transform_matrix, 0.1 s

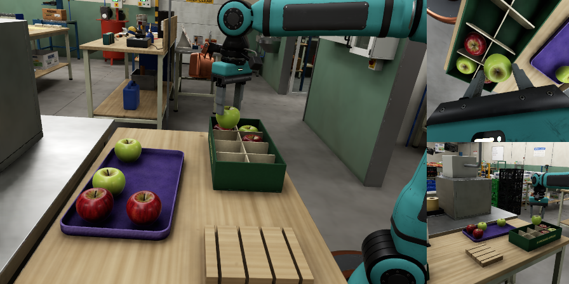R 539 -141 999, 0 0 -100, 67 74 0, 59. Camera 591 675 1238, -2 -92 -39, -100 -1 8
matrix: -0.740 0.673 0.000 0.539 0.673 0.740 0.001 -0.141 0.001 0.000 -1.000 0.999; gripper: 0.059

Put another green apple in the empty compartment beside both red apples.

matrix: -0.740 0.673 -0.001 0.539 0.673 0.740 0.001 -0.141 0.001 0.000 -1.000 0.974; gripper: 0.057
